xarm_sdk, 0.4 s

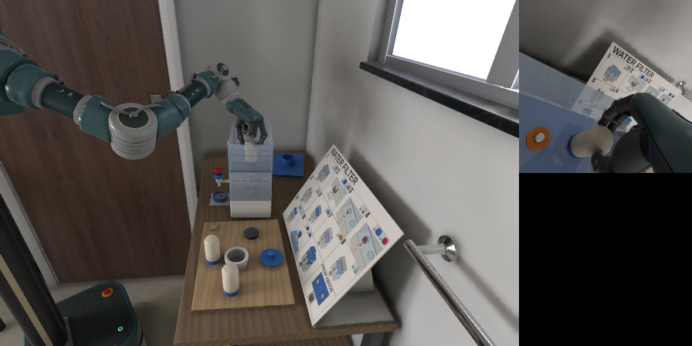R 627 -349 266, -8 -6 -100, 57 -82 0, 33, tips 13 23 124, 24 73 125, 6 71 125, -10 40 61, -21 40 55. Base. Camera 138 -1043 628, 53 70 -49, 80 -60 0
arm.set_servo_cartesian([626.9, -348.6, 265.7, 180.0, 5.6, 35.1])
arm.set_gripper_position(296)
arm.move_thumb(13.3, 23.3, 124.0)
arm.move_index(23.6, 72.8, 124.9)
arm.move_middle(6.3, 70.7, 124.6)
arm.move_ring(-9.6, 40.2, 61.0)
arm.move_little(-20.6, 39.6, 55.3)
base.move(0.0, 0.0, 0.0)

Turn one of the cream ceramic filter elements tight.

arm.set_servo_cartesian([627.4, -349.6, 266.4, 179.9, 6.0, 44.8])
arm.set_gripper_position(314)
arm.move_thumb(13.3, 22.0, 124.0)
arm.move_index(23.7, 74.5, 125.1)
arm.move_middle(6.2, 72.5, 124.9)
arm.move_ring(-9.6, 40.2, 61.7)
arm.move_little(-20.7, 38.7, 56.0)
base.move(0.1, 0.0, 0.0)
